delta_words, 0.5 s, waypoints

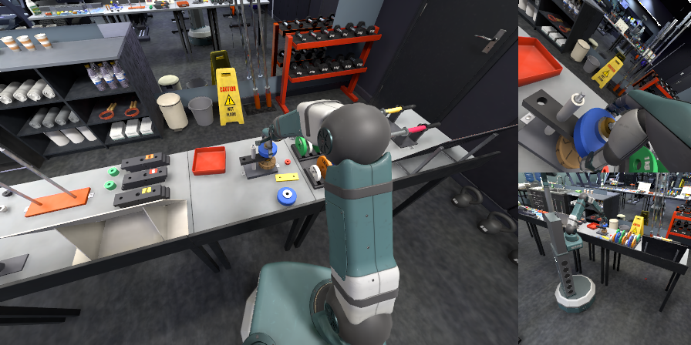R 39 615 610, 0 100 0, -22 0 97, 80, tips 15 0 125, 21 95 126, 4 95 126. Base. Head 11 53. Camera 1543, 0 80 61, 100 0 0

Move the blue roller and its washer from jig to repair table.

R up 65 tipaway 0 close 15t501524500i499484501m501491500 B500500500
